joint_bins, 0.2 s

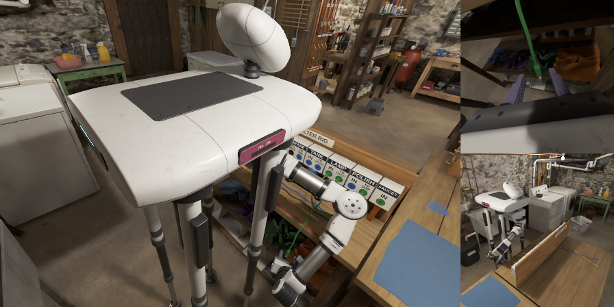R joints 72 85 135 106 81 103 160, 236 -250 735, 78 40 -48, 40 -91 -10, 48. Torso joints 666. Base. Camera -295 -421 1625, 56 59 -59, 75 -67 4

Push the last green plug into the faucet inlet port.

123 127 134 132 134 124 126 79 128 128 128 128
